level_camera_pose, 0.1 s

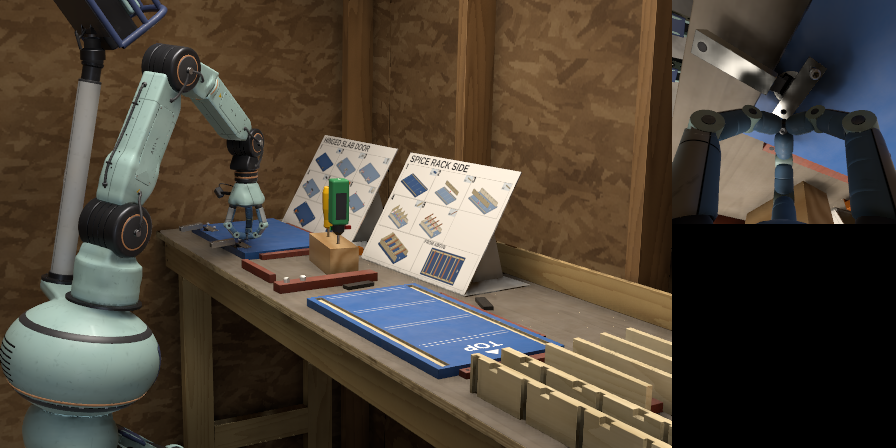R -228 505 2368, 0 100 0, 88 0 48, 6, tips 0 -11 132, 9 5 131, -9 5 132. Base. Camera 548, 0 19 98, 100 0 0
R443626842500600500588500548006t500500500i500500500m500500500 B500500500

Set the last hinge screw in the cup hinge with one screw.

R443628842500600500588500548000t500501499i498498498m502498498
